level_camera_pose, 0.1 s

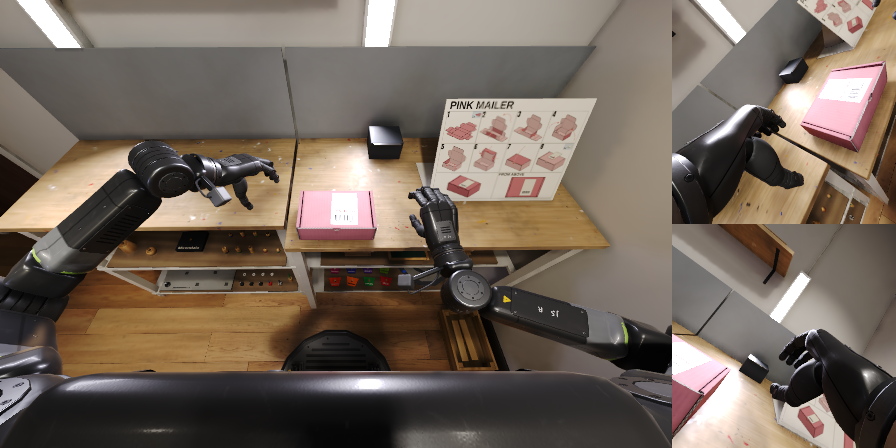R 191 433 343, -11 56 82, -7 -83 56, 39, tips 15 20 124, 21 74 125, 4 74 125, -12 75 122, -27 77 109. L -187 422 386, 12 98 17, -57 21 -79, 80, tips 15 1 125, 21 -94 126, 4 -94 125, -12 -94 122, -27 -92 108. Base. Head 0 54. Camera 586, 0 83 56, 100 0 0
R548608336489556582493417556039t500500500i500500500m500500500r500500500l500500500 L453606347512598517443521421080t500500500i500500500m500500500r500500500l500500500 B500500500 E500500

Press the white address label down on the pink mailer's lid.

done
